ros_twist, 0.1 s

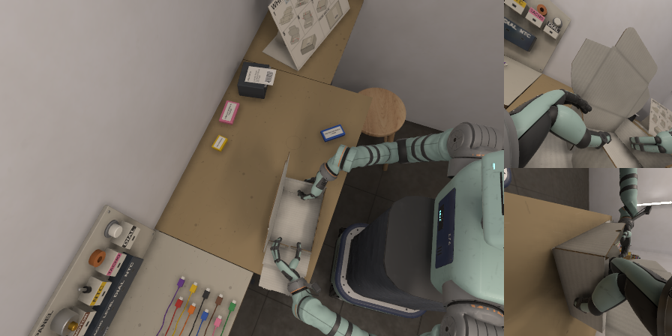R 474 -113 855, 66 -10 -74, 3 99 -11, 21, tips 12 22 104, 18 56 105, 4 55 104. L 481 95 885, -1 -99 -14, -99 2 -13, 50, tips 21 -11 105, 19 -72 105, 9 -75 105. Base. Camera 479 263 1977, 16 -34 -93, -97 -25 -8

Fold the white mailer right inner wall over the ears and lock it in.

right_twist: {linear: {x: 0.013, y: -0.017, z: 0.004}, angular: {x: -0.03, y: 0.01, z: 0.00}}
right_gripper: {position: 0.003}
right_thumb: {thumb_x: 0.005, thumb_y: 0.030, thumb_z: -0.015}
right_index: {index_x: 0.000, index_y: -0.022, index_z: -0.008}
right_middle: {middle_x: 0.000, middle_y: -0.011, middle_z: -0.005}
left_twist: {linear: {x: -0.001, y: 0.003, z: 0.039}, angular: {x: 0.00, y: 0.00, z: 0.00}}
left_gripper: {position: 0.054}
left_thumb: {thumb_x: 0.000, thumb_y: 0.000, thumb_z: 0.000}
left_index: {index_x: 0.000, index_y: 0.000, index_z: 0.000}
left_middle: {middle_x: 0.000, middle_y: 0.000, middle_z: 0.000}
cmd_vel: {linear: {x: 0.000, y: 0.000}, angular: {z: 0.00}}
